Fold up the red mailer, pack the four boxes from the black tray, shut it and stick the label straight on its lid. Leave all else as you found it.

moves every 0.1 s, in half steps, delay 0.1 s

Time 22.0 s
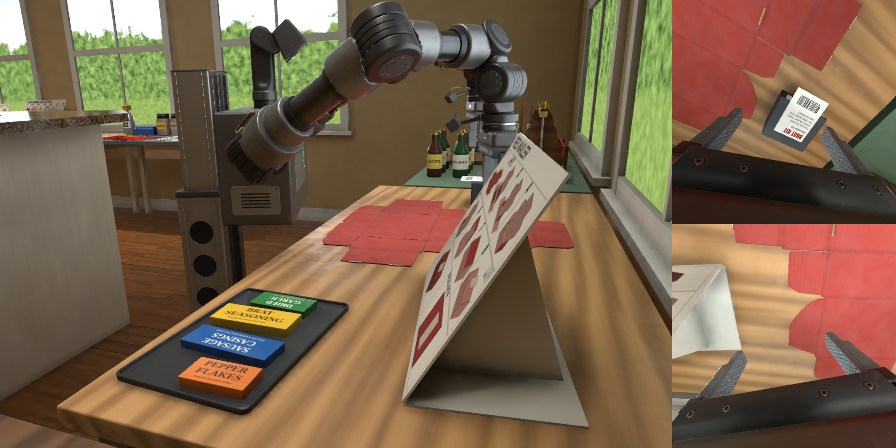C515 R578556494500600500505500600110e521484471 L599546604500600500505500600110e540484626

hold
R500496500 L500496500
R500490500e500490500 L500490500e500490500
R500478500e500478500 L500478500e500478502
R498466500e500466498 L498466500e501466504
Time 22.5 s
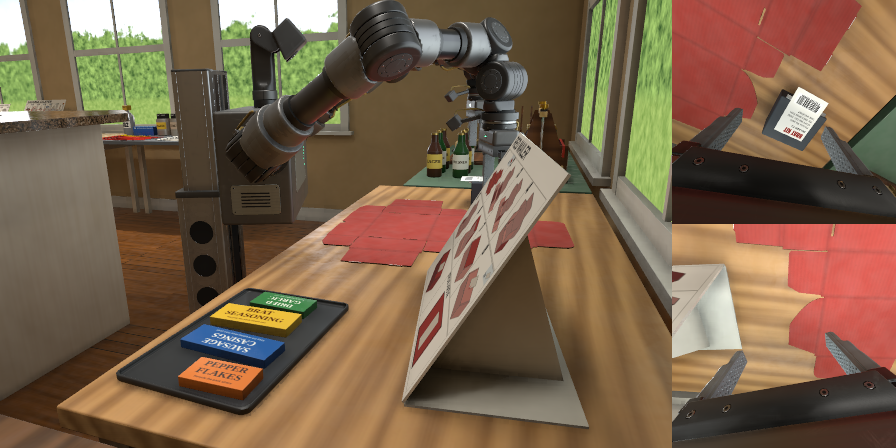C515 R578554493500600500505500600110e521482471 L599543603500600500505500600110e540482626

R498458500e500460500 L498458502e500460500
R498448500e498452502 L500448502e497454494
R500442500e499448504 L500442500e496452489
R500448500e500450502 L500448498e497452492
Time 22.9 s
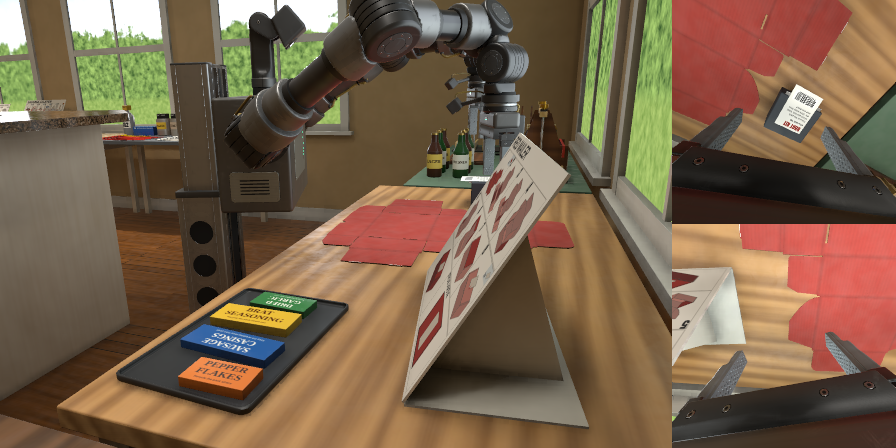C515 R578544494500600500505500600110e521473471 L599534604500600500505500600110e539473625

R500454500e500454500 L500454500e500454498
R500456502e500456500 L500456500e500454500
R500454502e500454500 L500454500e500456500
R500452500e500454500 L500452500e500456498
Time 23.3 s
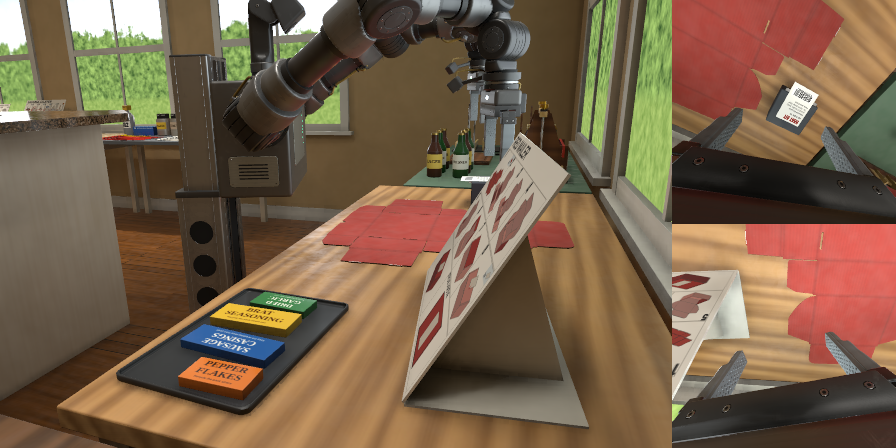C515 R578535494500600500505500600110e521464471 L599524604500600500505500600110e539464625

R500454500e500454500 L500454500e500454502
R500454500e500454500 L500454500e500454502
R500454500e500454500 L498454500e500454500
R500454500e500454500 L500454500e500454500
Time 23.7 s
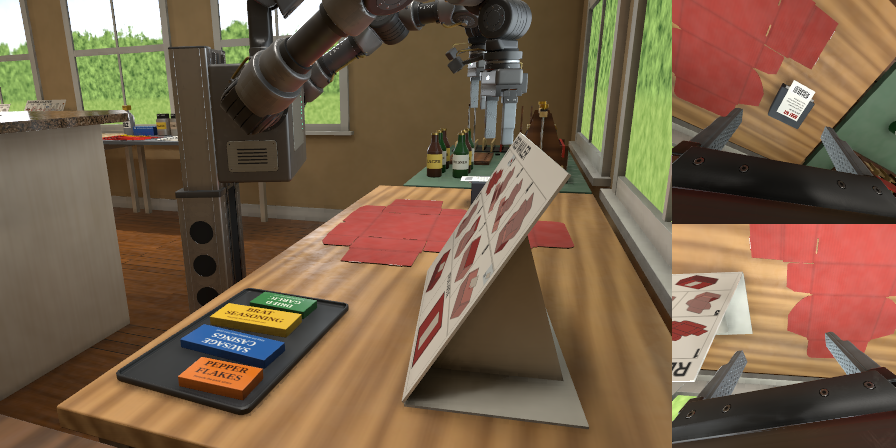C515 R578526494500600500505500600110e521454471 L599515604500600500505500600110e539455625

R500454500e500454500 L500454500e500454500
R498456500e500456500 L500456500e500456500
R500454500e500454500 L500454500e500456500
R500454500e500456500 L500454500e500454502
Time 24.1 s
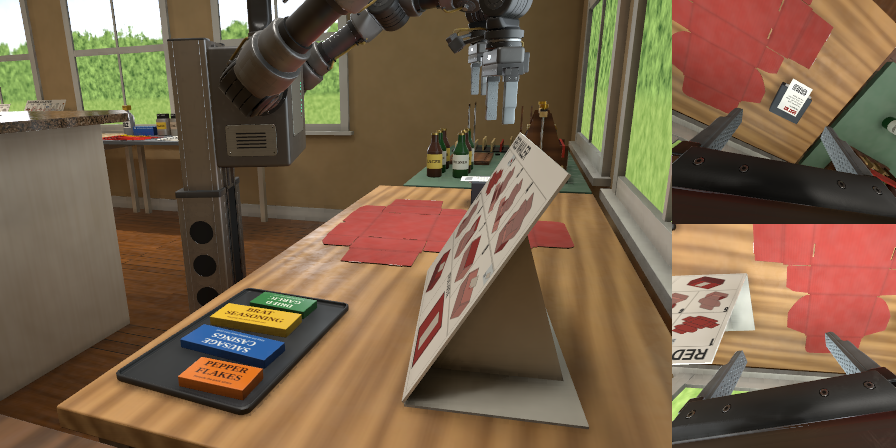C515 R578517494500600500505500600110e521445471 L599506604500600500505500600110e539446625

R500454500e500454500 L500454500e500454500
R498456500e500456500 L498456500e500456502
R500456500e500456500 L500456500e500456502
R500454500e500456500 L500456500e500456500
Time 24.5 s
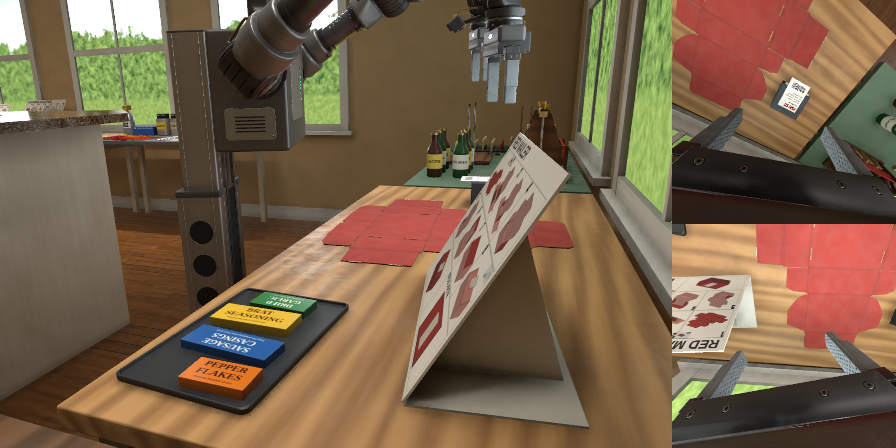C515 R578508494500600500505500600110e521436471 L599497603500600500505500600110e539437625

R500456500e500456500 L500456502e500456502
R500462502e502460498 L500462500e503458508
R498474500e501468496 L498472500e506464511
R500486500e501480496 L500486500e505480507
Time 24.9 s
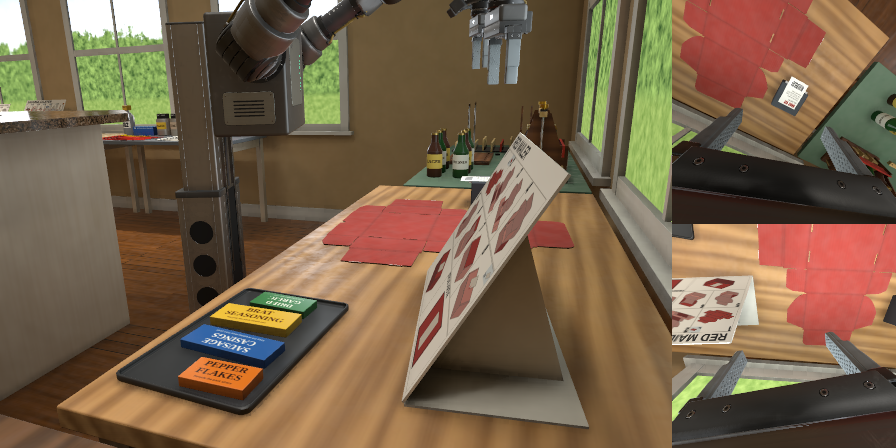C515 R578501494500600500505500600110e521428471 L599490603500600500505500600110e540428626

R500496500
hold
hold
hold
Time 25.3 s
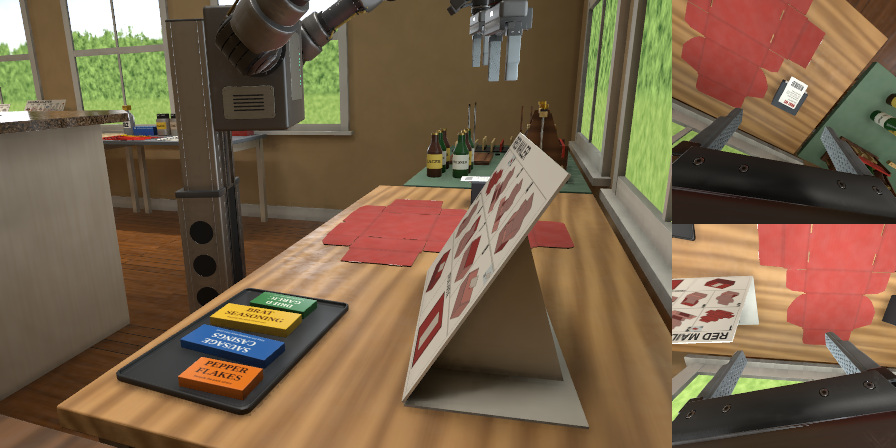C515 R578500494500600500505500600110e521428471 L599490603500600500505500600110e540428626

hold
B498500495
B490500482
R498498498 L498498498 B481501463
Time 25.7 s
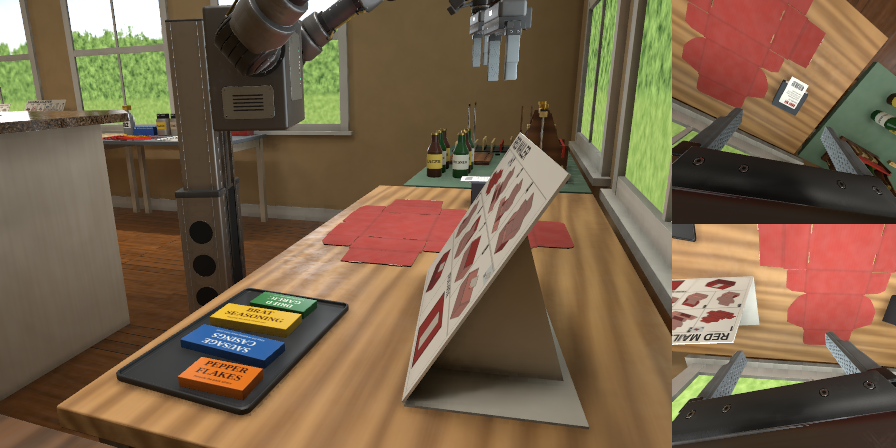C515 R576500492499600500507500600110e517428469 L599490601500600500507500600110e539428624

R489496494 B473501447
L486490490 B469502440
B468502440
R498498500 B474501449
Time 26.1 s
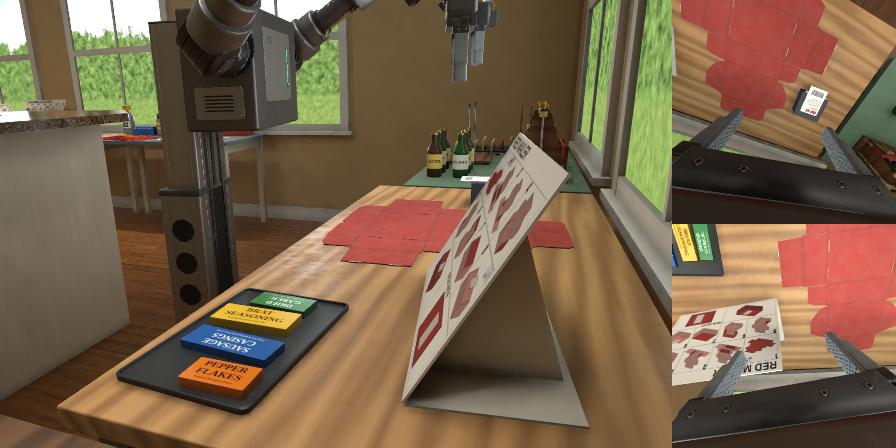C515 R544500471500600500524500597110e485428459 L585489575500600500523500597110e532428608

B482501465
R514502508 L514506510 B491500483
R511502506 L512506508
R509502505
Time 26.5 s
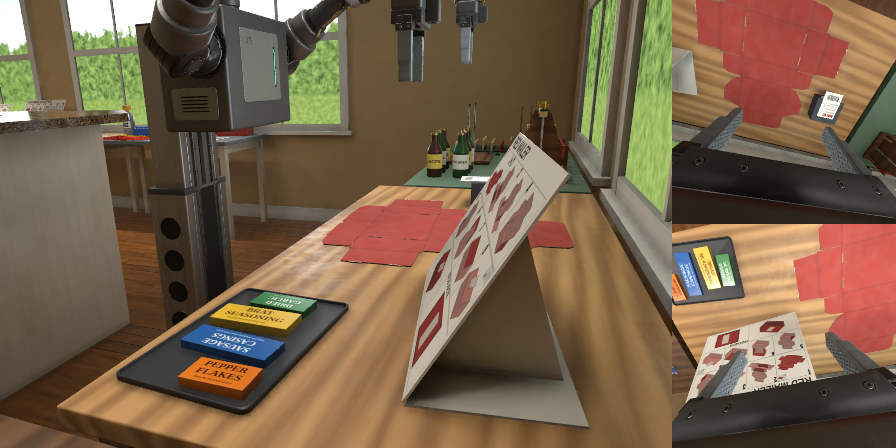C515 R532500466500600500530500595110e472428457 L580489567500600500529500596110e529428603

hold
hold
hold
hold
